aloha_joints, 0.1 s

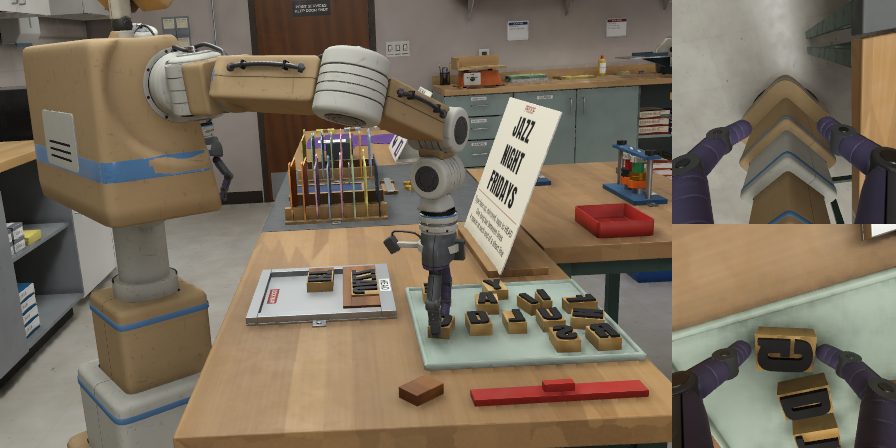R joints 97 79 -118 97 -68 -2 73, 287 -532 29, 0 0 -100, 82 57 -1, 56, tips 0 -37 146, 0 36 146. L joints 115 46 -122 131 -69 3 -53, 299 298 117, 0 1 -100, 71 -70 0, 56, tips 0 37 146, 0 -36 147. Torso joints 504. Base. Camera -464 -1304 467, 57 79 -25, 80 -59 -6
[2.011, 0.808, -2.123, 2.293, -1.210, 0.054, -0.932, 0.44, 0.000, 0.037, 0.146, 0.000, -0.036, 0.147, 1.692, 1.387, -2.060, 1.701, -1.185, -0.035, 1.272, 0.44, 0.000, -0.037, 0.146, 0.000, 0.036, 0.146, 0.504, 0.000, 0.000, 0.000]

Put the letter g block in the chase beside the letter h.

[2.011, 0.808, -2.123, 2.294, -1.210, 0.054, -0.932, 0.44, 0.000, 0.036, 0.146, 0.000, -0.036, 0.147, 1.692, 1.388, -2.059, 1.702, -1.185, -0.035, 1.272, 0.37, 0.000, -0.032, 0.146, 0.000, 0.031, 0.146, 0.504, 0.000, 0.000, 0.000]
